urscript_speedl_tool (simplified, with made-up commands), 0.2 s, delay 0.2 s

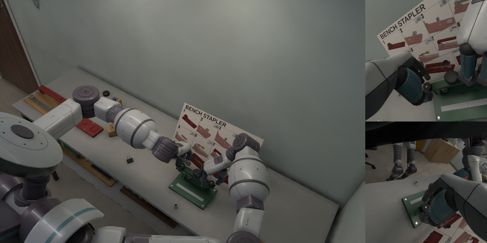R 147 1137 761, -2 100 0, -100 -2 -2, 33, tips 21 32 153, 34 84 154, 9 85 155. L 16 1135 855, 2 100 0, -40 0 -92, 33, tips 22 -31 153, 34 -84 154, 9 -84 155. Base. Camera 1250, 1 71 71, 100 -1 0

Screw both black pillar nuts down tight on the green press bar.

right: speedl(in_tool([-0.002, -0.001, 0.001, 0.02, 0.01, -0.52]), a=5)
right: rq_move(184)
right: set_thumb([0.000, 0.000, 0.000])
right: set_index([0.000, 0.000, 0.000])
right: set_middle([0.000, 0.000, 0.000])
left: speedl(in_tool([0.002, -0.006, -0.001, -0.02, 0.03, -0.53]), a=5)
left: rq_move(185)
left: set_thumb([0.000, 0.000, 0.000])
left: set_index([0.000, 0.000, 0.000])
left: set_middle([0.000, 0.000, 0.000])
set_base([0.000, 0.000, 0.00])
